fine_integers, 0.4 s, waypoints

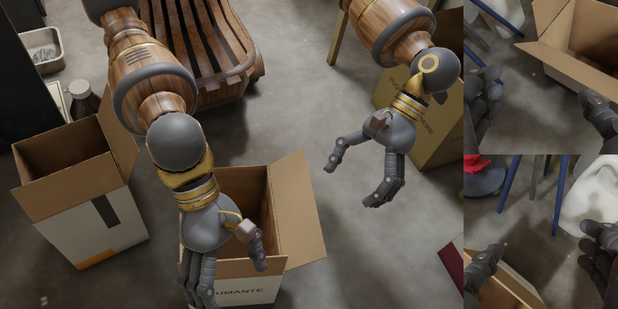R 777 -160 449, 65 11 -75, 40 -89 22, 86, tips 0 -53 145, 23 51 147, 0 51 147, -23 51 147. L 671 114 405, 31 -66 -68, -95 -26 -18, 85, tips 0 52 145, 23 -50 147, 0 -50 147, -23 -50 147. Camera 928 -228 1044, -51 21 -83, 37 93 0
77696,-15984,44867,27889,7177,10851,8559,0,-5252,14481,2303,5077,14657,0,5077,14656,-2303,5077,14656,67093,11444,40527,20068,-16621,10213,8478,0,5211,14533,2303,-5037,14675,0,-5037,14675,-2303,-5037,14675

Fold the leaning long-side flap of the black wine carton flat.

77688,-15991,44820,27892,7176,10844,8604,0,-5266,14473,2303,5115,14654,0,5115,14654,-2303,5116,14654,66853,10980,35248,20104,-16606,10096,8546,0,5258,14530,2303,-5075,14673,0,-5075,14673,-2303,-5076,14673
